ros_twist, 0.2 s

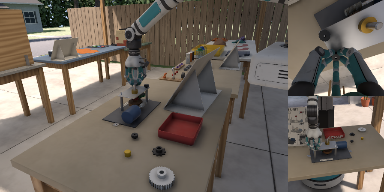R 749 37 110, 0 0 -100, 90 44 0, 21, tips 0 -19 146, 17 -5 147, 11 15 146, -11 15 146, -17 -6 146. Camera 44 775 438, 61 -70 -37, -76 -65 -3

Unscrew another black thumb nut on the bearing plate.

twist: {linear: {x: 0.000, y: 0.000, z: 0.002}, angular: {x: -0.01, y: 0.02, z: 1.95}}
gripper: {position: 0.006}
thumb: {thumb_x: 0.000, thumb_y: 0.000, thumb_z: 0.000}
index: {index_x: 0.000, index_y: 0.000, index_z: 0.000}
middle: {middle_x: 0.000, middle_y: 0.000, middle_z: 0.000}
ring: {ring_x: 0.000, ring_y: 0.000, ring_z: 0.000}
little: {little_x: 0.000, little_y: 0.000, little_z: 0.000}
